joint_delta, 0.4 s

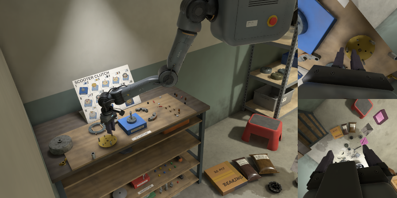R joints -46 124 18 98 -55 18 123, 453 -486 401, 0 0 -100, 0 -100 0, 94. L joints 3 16 77 59 -1 -76 -25, 139 702 68, 0 0 -100, -79 62 0, 24. Torso joints 690. Base. Camera -985 657 899, 85 -15 -50, -21 -98 -7

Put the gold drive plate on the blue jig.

L506521498426502553503500 B500500500
